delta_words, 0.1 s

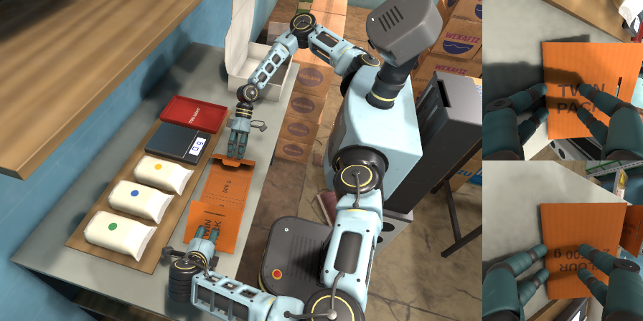R 26 785 695, -15 70 -69, -15 -71 -69, 39, tips 19 -27 131, 19 28 131, -19 28 131, -19 -27 131. L -49 785 360, 15 70 70, 15 -72 68, 39, tips 19 28 131, 19 -27 131, -19 -27 131, -19 28 131. Base. Camera 1636, 4 76 65, 100 -6 0

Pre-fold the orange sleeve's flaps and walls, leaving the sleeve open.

R left 2 down 1 near 7 tipaway 0 open 1t500499500i500501501m500500500r500499501 L right 2 down 1 away 7 tipaway 0 open 2t500500500i500499500m500499501r500501500 B500500500
